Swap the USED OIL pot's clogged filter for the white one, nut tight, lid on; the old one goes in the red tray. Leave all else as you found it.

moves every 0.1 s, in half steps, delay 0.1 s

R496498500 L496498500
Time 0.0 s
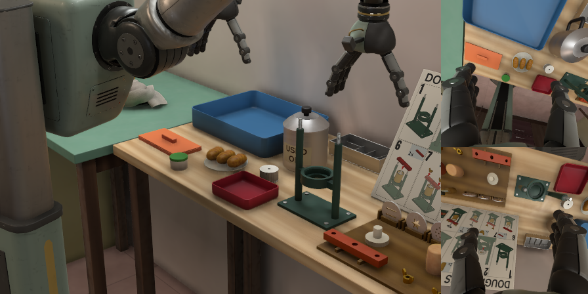C522 R571610598500600499419501559126t500425645i523574647m500574647r477574647e522524543 L496613681500600500581501441126t500576645i523426647m500426647r477426647e422527694

B498505501
B494517503
L493498501 B488532506
B484542508
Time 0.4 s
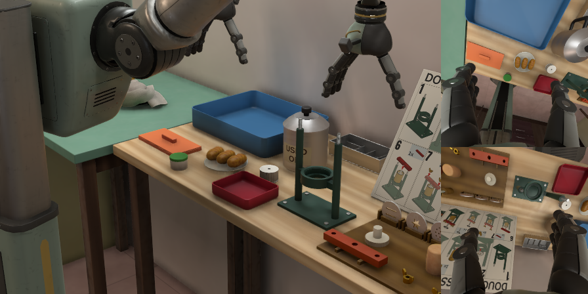C522 R565612601499600500419500558126t500425645i523574647m500574647r477574647e515524546 L491613683499600501581501442126t500576645i523426647m500426647r477426647e414527697

B483544509
B486537507
R507504495 B491524504
hold
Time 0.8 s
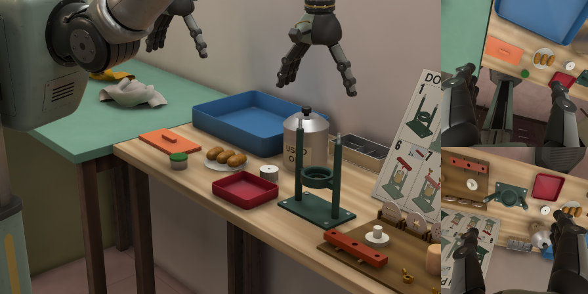C522 R544609610501600499418501557126t500425645i523574647m500574647r477574647e500524553 L468612691500600500583500444126t500576645i523426647m500426647r477426647e396527701

hold
hold
hold
hold
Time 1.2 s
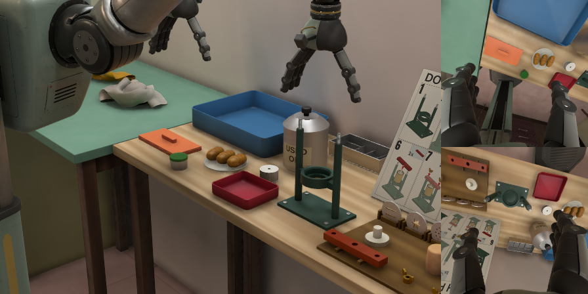C522 R549612609499600499418500557126t500425645i523574647m500574647r477574647e501524552 L473614689499600500582501443126t500576645i523426647m500426647r477426647e397527700

hold
hold
hold
hold
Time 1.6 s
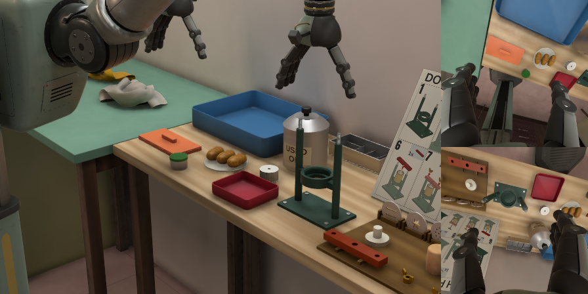C522 R547610609500600499418501557126t500425645i523574647m500574647r477574647e500524552 L470613690500600500583500444126t500576645i523426647m500426647r477426647e396527701

hold
R494498511500504500500t500502500i500498500m500498500r500498500 L498500499499490497500e497498501
R491500525500510500500t500506500i500494500m500494500r500494500 L499502497498474492500e493498505
R496506545503518499500t500509500i500491500m500491500r500491500 L508510493496452486500
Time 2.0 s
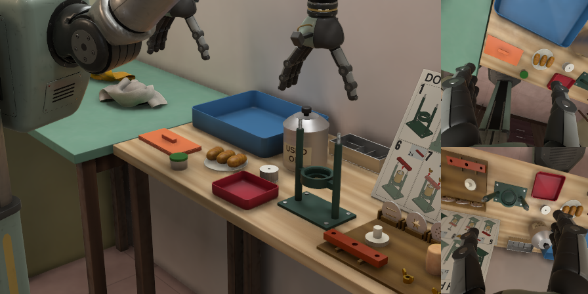C522 R547611612500600499420500559126t500427645i523571647m500571647r477571647e501524554 L472613689502600500587498451126t500576645i523426647m500426647r477426647e395526701

R499514565503526499500t500511500i500490500m500490500r500490500 L519516490492434482500
R499518581504534502500t500510500i500490500m500490500r500490500 L525520488488422480500
R500520591504538502500t500508500i500489500m500489500r500489500 L526522489485414478500
R498518592504538502500t500506499i500489499m500489499r500489499 L525520488480412478500
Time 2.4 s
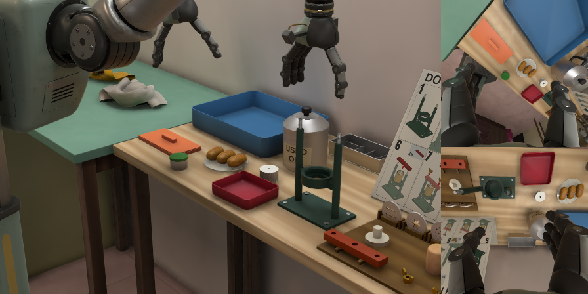C522 R548615629499600501436499576102t500439646i523558647m500558647r477558647e508526565 L477618687517598497598483505126t500576645i523426647m500426647r477426647e393535711

R497518594504540502500t500506499i500489499m500489499r500489499 L522520485474412477500
R497518594505540503500t500506500i500490500m500490500r500490500 L522520485470414479500
R497520594506538501500t500507499i500489500m500489500r500489500 L524522486465414481500e492554535
R499526589504538500500t500509499i500489500m500489500r500489500 L527522485462416482500
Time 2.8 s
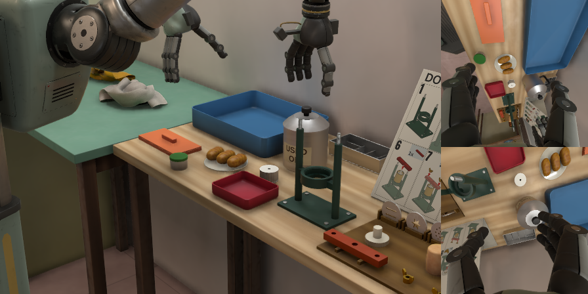C522 R548620652499600504463496593080t500446645i523544646m500544646r477544646e512528581 L484623684537592493565479573126t500576645i523426647m500426647r477426647e390547720

R500534580504534502500t500510500i500488500m500488500r500488500 L527522485460418481500
R499550556504524502500t500510500i500488500m500488500r500488500 L526522487455418482500e493580533
R496560528502512501500t500510500i500489500m500489500r500489500 L526522487451422482500e496586528
R496550507503504499500t500510500i500495500m500495500r500495500 L524522486448424483500e491584525
